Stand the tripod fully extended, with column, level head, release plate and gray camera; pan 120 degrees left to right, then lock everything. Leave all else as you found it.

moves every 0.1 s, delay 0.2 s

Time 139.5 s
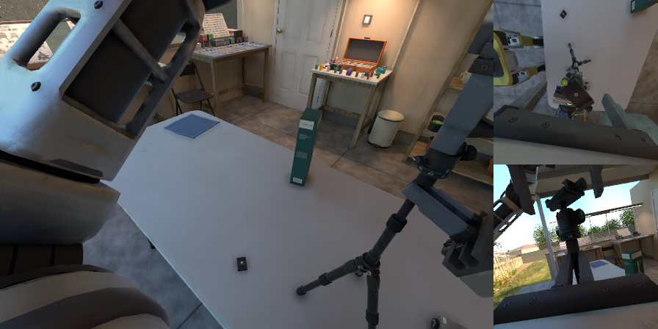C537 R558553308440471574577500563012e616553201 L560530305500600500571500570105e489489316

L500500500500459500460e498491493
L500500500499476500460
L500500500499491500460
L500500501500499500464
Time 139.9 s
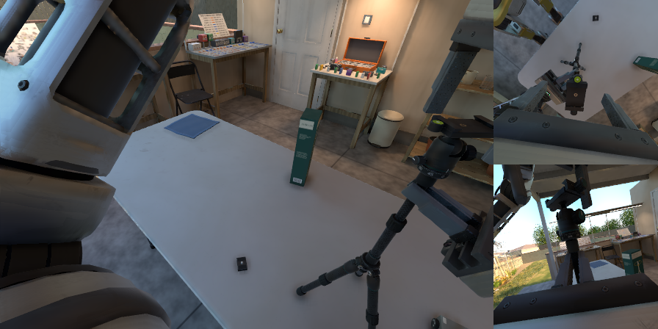C537 R558553308439471574577500563012e616553201 L560531305500600500508500600090e488485313

hold
L500500500
L500500500500504500500
L500500500500523500494
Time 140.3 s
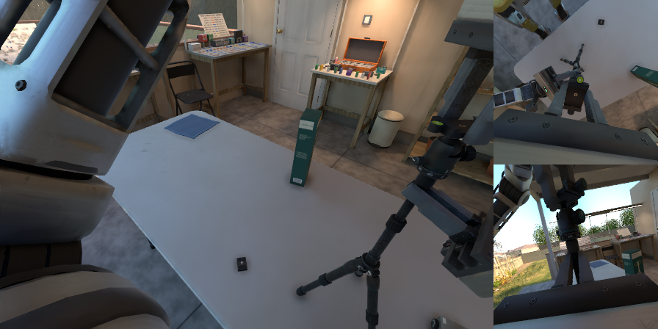C537 R558553308439471574577500563012e616554201 L560531305500600500500500600034e488484313

L500500500500543500500e503508506
L500500500500552500500
L500500500500553500500e503509507
L500500500500548500500
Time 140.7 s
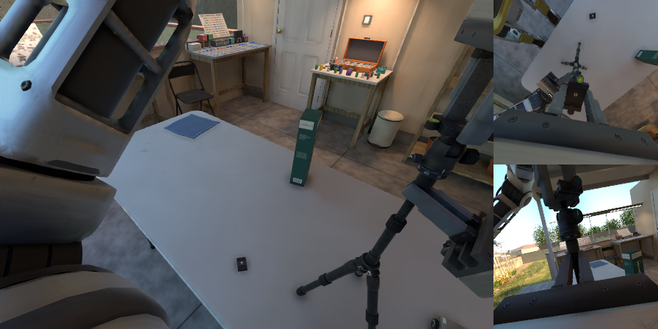C537 R558553308439471574577500563012e616554201 L560531305500600500533500595033e489486314

L500500500500540500500
L500500500500523500500
R500500500500500500520 L500500500500508500517
hold
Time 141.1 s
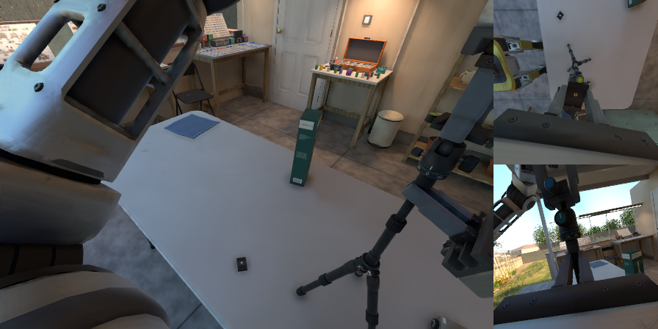C537 R558553308440471574577500563012e616554201 L560531305500600500586500551033e490491317

hold
R500500500
hold
hold
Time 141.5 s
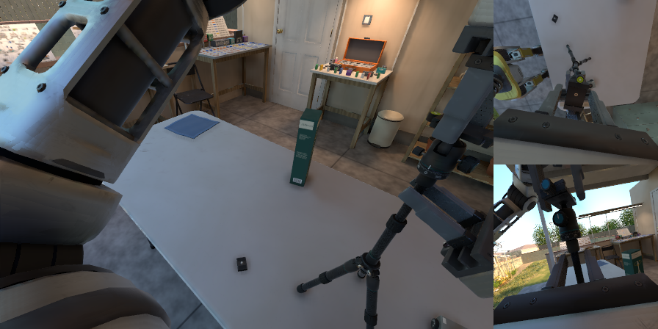C537 R558553308440471574578500563032e616554201 L560531305500600500589500545050e490491317

R506502493
R511505487
R512503485
R510497486498501499500
R509485486492505497500
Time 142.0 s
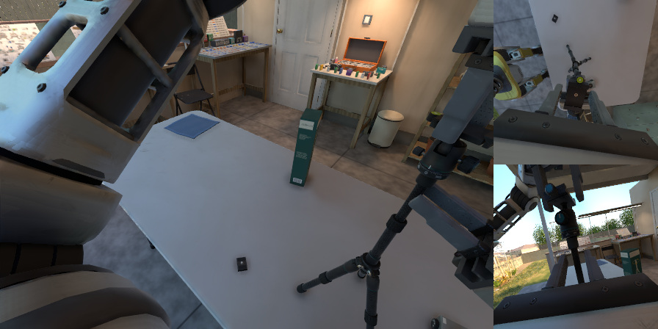C537 R561554304440471574578500563032e616553198 L560531305500600500589500545050e490491318

R508473485486509495500
R505468485484511494500
R503470487484510494500
R501479493489507496500
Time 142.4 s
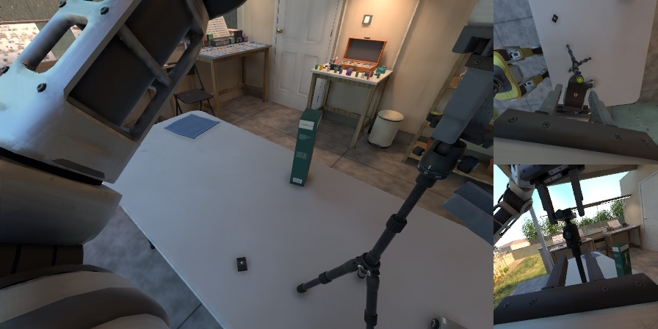C537 R564546298446485583583504555032e617545187 L560531305500600500589500545050e490491318

R500487499494505498500
R499495501
hold
R500500500
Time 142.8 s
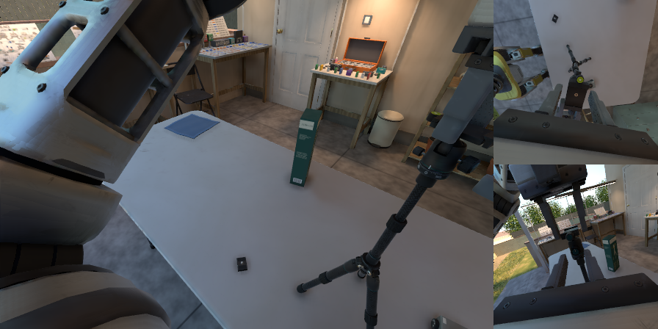C537 R565538295454500589589507546032e617535179 L560531305500600500589500545050e490491317

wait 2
R497500506
R494499512
R494499513
R495499510
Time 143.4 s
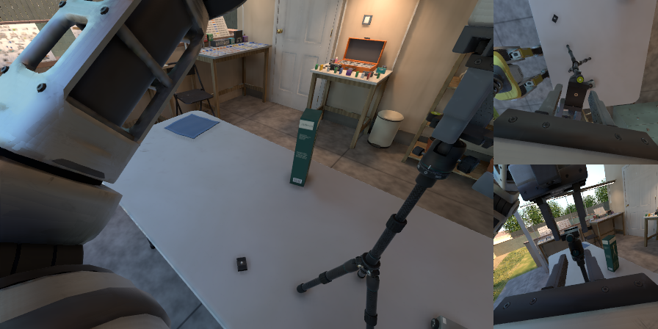C537 R564538296454500589589507546032e617536181 L560531305500600500589500545050e490491318

R497500505
R499500502500500500485
hold
hold
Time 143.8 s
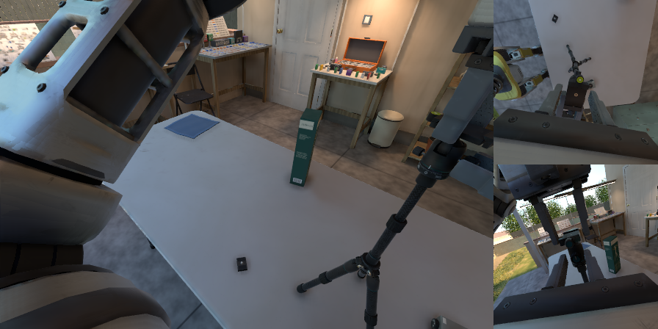C537 R562538301454500589588507546032e618540186 L560531305500600500589500545050e490491317

hold
R500500500499500502500
R500500500492500515500
R500500500485500529500
R500500500481500535500
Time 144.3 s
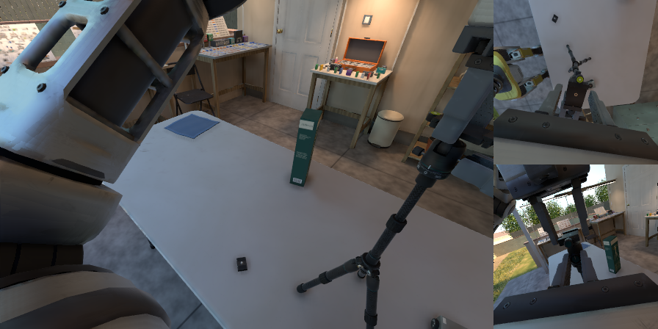C537 R562538301454500589588508546019e618540186 L560531305500600500589500545050e490491317

R500500500481500536500
R500500500481500536500
R500500500481500536500e501503500
R500500500481500536500
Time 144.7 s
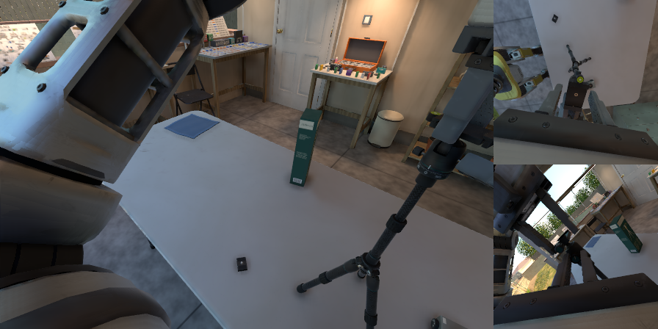C537 R562538301454500589572558537019e618541186 L560531305500600500589500545050e490491317

R500500500481500536500
R500500500482500535500
R500500500482500534500
R500500500483500531500
